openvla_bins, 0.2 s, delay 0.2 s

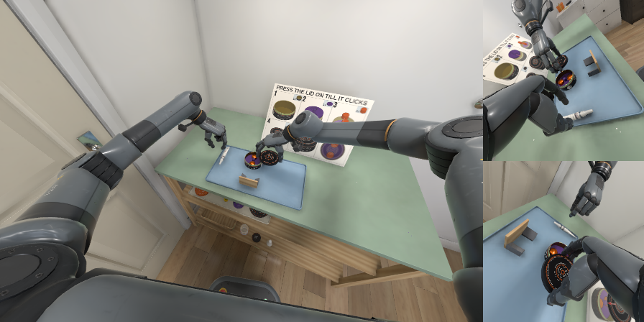R 125 -20 716, 1 66 75, -91 -30 28, 85, tips 17 -3 124, 28 98 125, 6 99 125, -13 42 57. L -107 -70 729, 1 65 76, -100 -1 2, 16, tips 16 -24 123, 25 -68 125, 6 -44 75, -13 -40 67. Base. Camera 1401, 0 -66 -75

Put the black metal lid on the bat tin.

119 126 129 128 122 121 185 128 128 128 128 128 128 128 128 128 128 128 128 128 128 128 128 128 128 42 128 128 128 128 128 128 128 128 128 128 128 128 128 128 128
